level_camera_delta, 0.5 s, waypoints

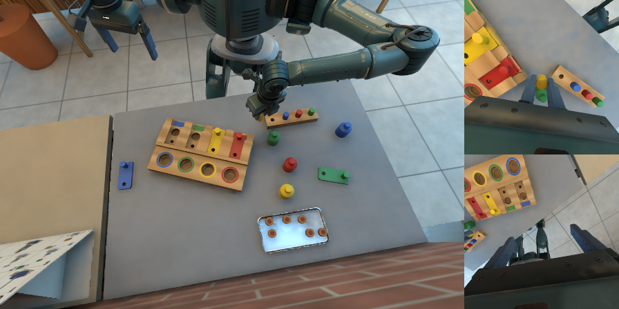R -278 413 482, 0 100 0, -96 0 28, 110. L 79 615 405, -7 99 13, 86 -1 52, 22. Base. Camera 728, -3 92 39, 100 3 0

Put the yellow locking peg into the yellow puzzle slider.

R500500500 L355494416500500501492 B500500500
